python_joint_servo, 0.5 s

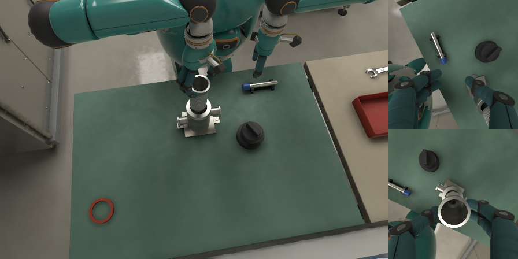R joints -25 133 87 120 -55 94 -38, 343 -198 256, 12 -2 -99, 29 -96 5, 49, tips 0 -33 145, 12 32 146, -12 34 147. L joints 133 46 -70 115 -61 92 63, 327 -2 210, -1 0 -100, 78 -62 0, 43, tips 0 31 145, 12 -29 147, -12 -29 147. Torso joints 415. Base. Camera 681 -364 833, -36 15 -92, 41 91 -1
right.servo_j([-0.439, 2.318, 1.520, 2.100, -0.960, 1.642, -0.655])
right.gripper.move(0.049)
right.move_thumb(0.000, -0.033, 0.145)
right.move_index(0.012, 0.032, 0.146)
right.move_middle(-0.012, 0.034, 0.147)
left.servo_j([2.318, 0.800, -1.214, 2.011, -1.070, 1.604, 1.092])
left.gripper.move(0.043)
left.move_thumb(0.000, 0.031, 0.145)
left.move_index(0.012, -0.029, 0.147)
left.move_middle(-0.012, -0.029, 0.147)
torso.move(0.415)
base.move(0.000, 0.000, 0.000)

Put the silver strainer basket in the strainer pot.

right.servo_j([-0.464, 2.282, 1.475, 2.213, -1.036, 1.537, -0.615])
right.gripper.move(0.033)
right.move_thumb(0.000, -0.007, 0.138)
right.move_index(0.012, 0.011, 0.141)
right.move_middle(-0.012, 0.010, 0.141)
